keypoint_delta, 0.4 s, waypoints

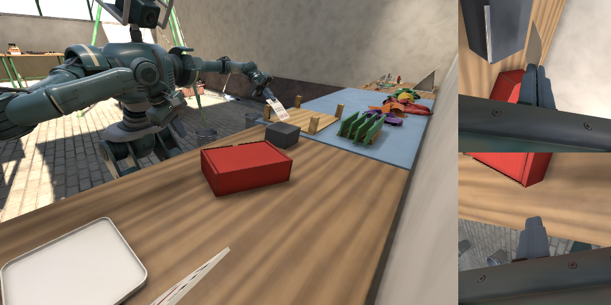R -141 260 619, 32 90 29, -50 42 -76, 0. L 199 217 934, 47 51 -72, 38 -85 -36, 0. Base. Camera 398, 2 46 89, 100 -3 0

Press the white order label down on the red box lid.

R509493493521496494483512474 L480489449500502502500502502 B500500500
